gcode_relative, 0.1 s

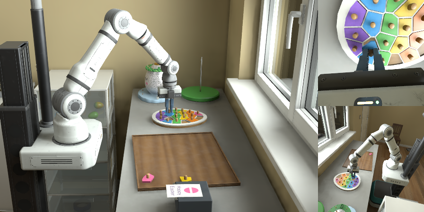R 492 311 66, 0 1 -100, 98 17 0, 11. Camera 407 -1610 809, 2 94 -35, 100 -2 0

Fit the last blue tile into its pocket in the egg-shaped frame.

G91 G1 X0.0 Y-0.1 Z-4.9 A0.0 B0.0 C0.0 S0.0
